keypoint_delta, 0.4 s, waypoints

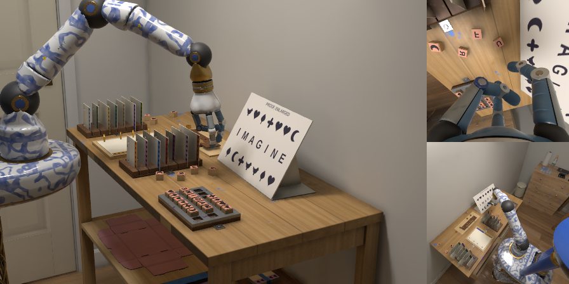R -10 561 1743, 13 99 -3, 94 -13 -31, 40, tips 0 27 100, 24 14 146, -24 14 147. Base. Camera 679, 0 31 95, 100 0 0

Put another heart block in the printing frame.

R491504660513502499526490529t500501502i500500500m500500500 B500500500
